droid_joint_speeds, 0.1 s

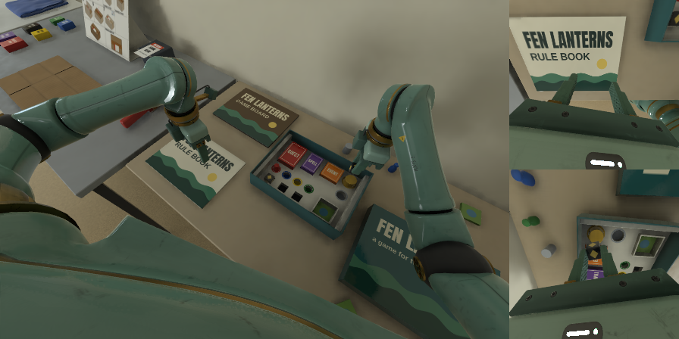R joints 47 6 -29 86 135 160 -130, 516 -128 100, 1 0 -100, -100 -3 -1, 24. L joints 44 59 -44 123 113 -126 66, 384 293 130, 0 0 -100, -50 -87 0, 60. Torso joints 342. Base. Camera 129 26 564, 49 20 -85, 37 -93 0

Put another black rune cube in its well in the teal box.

[-0.28, -0.49, -0.23, 0.12, -0.46, 0.06, 0.72, 1.00, -0.01, 0.00, 0.01, 0.00, 0.00, 0.01, -0.01, 0.46, 0.000, 0.000, 0.000, 0.00]
